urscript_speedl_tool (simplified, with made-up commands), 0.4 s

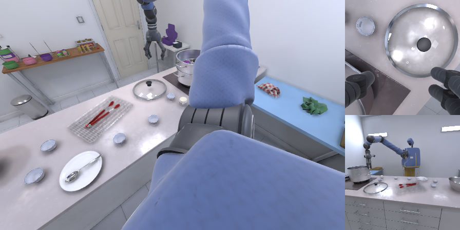R -130 369 935, 2 100 0, -94 2 35, 88, tips 0 -57 177, 15 54 178, -15 54 178. Base. Head -62 48. Camera 664, 0 75 66, 100 0 0

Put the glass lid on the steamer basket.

speedl(in_tool([0.065, 0.103, 0.139, 0.00, 0.00, 0.67]), a=5)
rq_move(107)
set_thumb([0.000, 0.000, 0.000])
set_index([0.000, 0.000, 0.000])
set_middle([0.000, 0.000, 0.000])
set_base([0.000, 0.000, 0.000])
set_head([0.00, 0.00])
